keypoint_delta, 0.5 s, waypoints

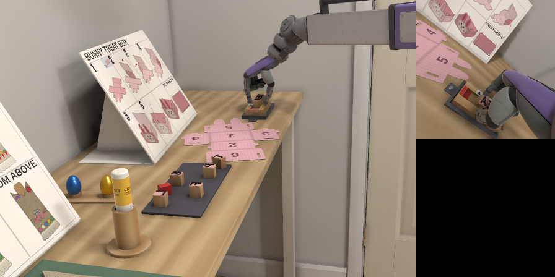R 125 373 1470, 0 100 0, -95 0 30, 14, tips 15 24 122, 16 71 123, 7 34 75, -8 29 69, -17 30 60. Base. Camera 418, -2 31 95, 100 6 0

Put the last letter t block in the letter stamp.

R488465457504500496496500501t500499500i499502500m500502510r499502507l499502510
